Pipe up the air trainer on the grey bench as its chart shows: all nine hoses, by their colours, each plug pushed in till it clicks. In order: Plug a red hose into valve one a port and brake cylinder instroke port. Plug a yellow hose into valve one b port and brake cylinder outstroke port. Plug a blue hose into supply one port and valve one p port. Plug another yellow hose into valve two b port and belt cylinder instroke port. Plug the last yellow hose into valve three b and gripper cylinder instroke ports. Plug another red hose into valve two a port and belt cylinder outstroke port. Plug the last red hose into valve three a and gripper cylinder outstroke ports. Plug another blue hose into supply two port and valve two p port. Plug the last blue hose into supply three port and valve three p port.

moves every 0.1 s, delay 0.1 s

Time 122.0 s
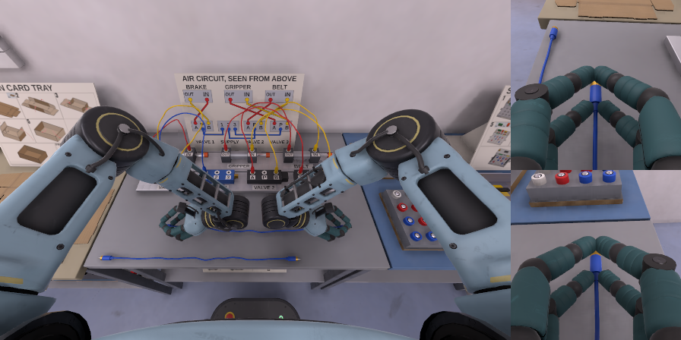C553 R563636304590544501499504400000t519494630i519506631m481510632r481491631e561557302 L439637305410544503501496600000t519505631i519492631m481490631r481510631e444555303 E500553

R487437501509511534500 L512437501509489466500
R485442504508515534500 L514443503508485466500
R483449505507519533500 L514450505507481467500
R481455507507522531500e549475470 L513456506506478469500
R479462507507525529500e540484473 L512462507506475471500
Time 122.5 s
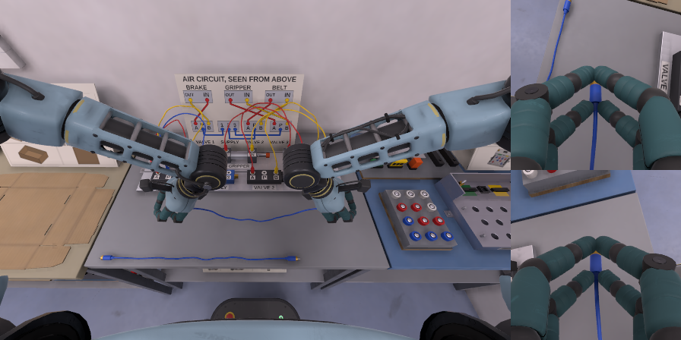C553 R557614305561579495477512403000t519494630i519506631m481510632r481491631e586533296 L445615306439579497480488597000t519505631i519492631m481490631r481509631e418530296 E500553

R477467506507528527500e533490476 L511467507507472473500
R477472506508530525500 L511471506508471475500
R477476505509531523500 L511476505509470477500
R476480505510531522500 L511480504510469478500
R475483505510532521500 L511484504509468479500
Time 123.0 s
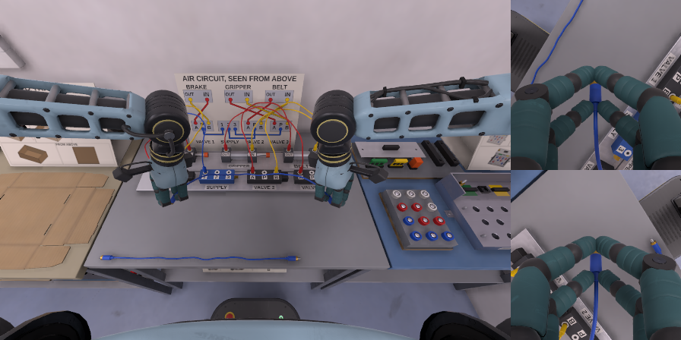C553 R547602308525596489439507421000t519494630i519506631m481509632r481491631e600528286 L450603309474596490441492581000t519505631i519492631m481490631r481509631e400526284 E500553

R472488508508533520500 L512488508508467480500
R470492512507533520500e507503494 L513492512507467480500
R465496520507533520500 L515496520507467481500
R463500529509530519500 L517500529508470482500
R460506541513521514500 L517506541513479486500e502504504
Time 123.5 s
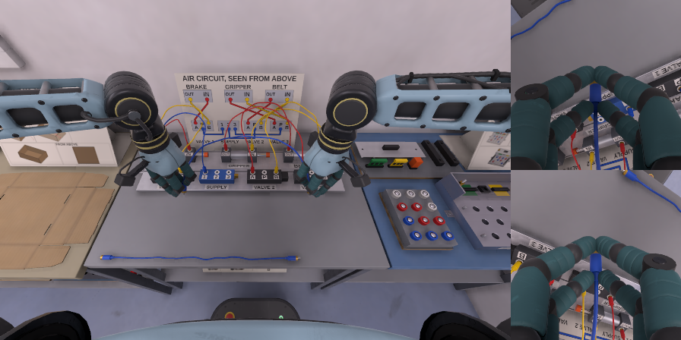C553 R535598313495600496410494456000t519494630i519506631m481509632r481491631e605528282 L456599314505600496411506546000t519505631i519492631m481490631r481509631e391529276 E500553

R458514551517512508500 L516514551518488491500e510502513
R459525557521505504500 L515525556521495496500
R461536558523501502500 L513535557522499498500
R466545556523500501500e458517528 L513545555523501499500
R470552551522499501500e459521525 L512551551522501500500
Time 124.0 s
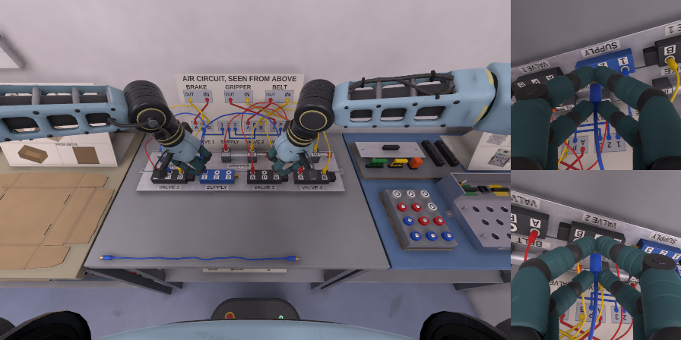C553 R519607335487597521405494468000t519494630i519506631m481509632r481491631e594531291 L463607336514597521406506534000t519505631i519492631m481490631r481509631e394532281 E500553

R479555542518499501500 L510554542518501500500e519531524
R487554531513499500500 L507554531513501500500e516534520
R494544519 L504544518
R497532508 L502532508
R500518502 L501518501
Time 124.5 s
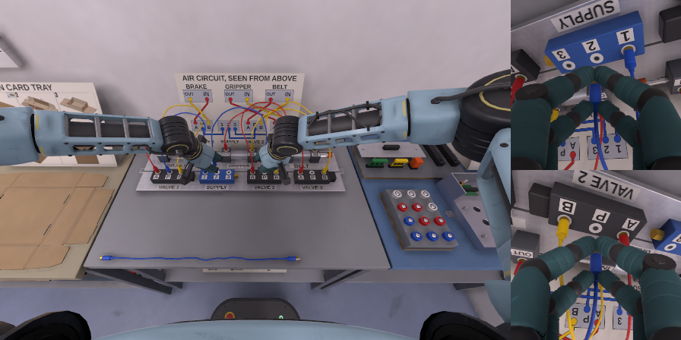C553 R512627350486591538406499467000t519494630i519506631m481509632r481491631e581540298 L466627350515591538406500535000t519505631i519492631m481490631r481509631e401542289 E500553

R500509499
R501503499
hold
hold
hold
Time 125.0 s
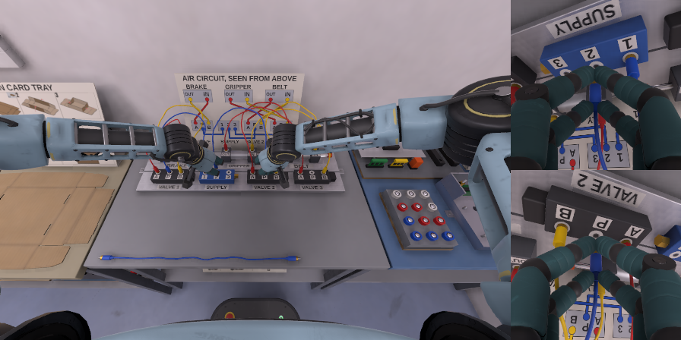C553 R511630350486591539406500467000t519494630i519506631m481509632r481491631e579542299 L466630351515591539406500535000t519505631i519492631m481490631r481509631e402544290 E500553

R501503498502500501500 L500503499502500500500
R501507498504500501500 L500506499504500500500e499509500
R501510498505500502500 L500509499505500501500e497515499
R500511498505500502500 L500509498505500501500
R500510498 L500510498
R500509498 L500509498
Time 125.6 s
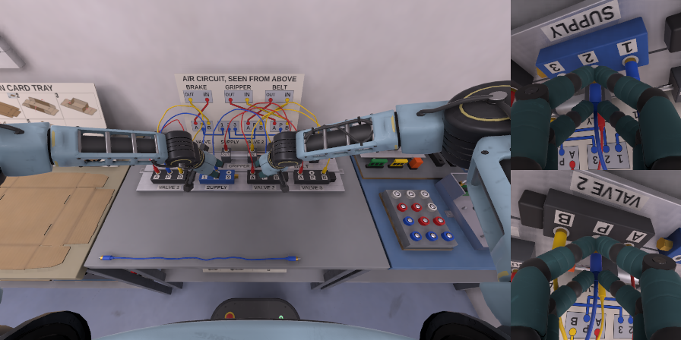C553 R512633350485589543406500467000t519494630i519506631m481509632r481491631e580544300 L465633351514589543406498535000t519505631i519492631m481490631r481509631e401548290 E500553

R500508498 L500508499
R500506499501500500500 L500506499e499509499
hold
R501503499
hold
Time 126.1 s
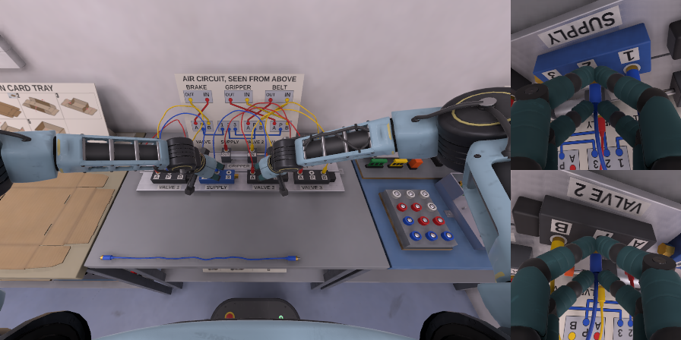C553 R511636350484588545406500467000t519494630i519506631m481509632r481491631e580546300 L465636351514588545406497535000t519505631i519492631m481491631r481509631e401551290 E500553

hold
R501504499 L500504500
R501506499 L500506500
R500508499 L500507499
R500509500 L500508499
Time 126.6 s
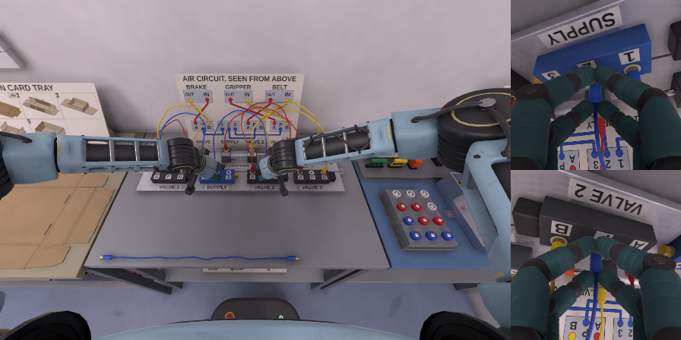C553 R511636351484588546406500467000t519494630i519506631m481509632r481491631e580547300 L465636352514588545406497535000t519505631i519492631m481491631r481509631e401552290 E500553

R501511500 L499510500
R501511500 L499511500
R501510501
hold
R501507500
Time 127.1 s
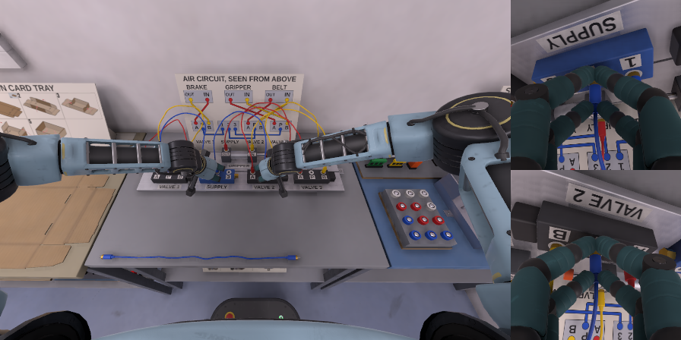C553 R511638351484587546406500467000t519494630i519506631m481509631r481491631e579548301 L465638352514588546406497535000t519505631i519492631m481491631r481509631e401553291 E500553

L500506500
hold
hold
R503498497t500501500i500497499m500494498r500506498 L499497497t500498499i500505498m500505499r500494498
R505488493498499498500t500496500i500503500m500501499r500500499 L496487493498501501500t500505499i500498499m500499499r500501499
R513474482494496494500t500489501i500510501m500508500r500493500 L489473482495504506500t500512500i500491500m500492500r500508500
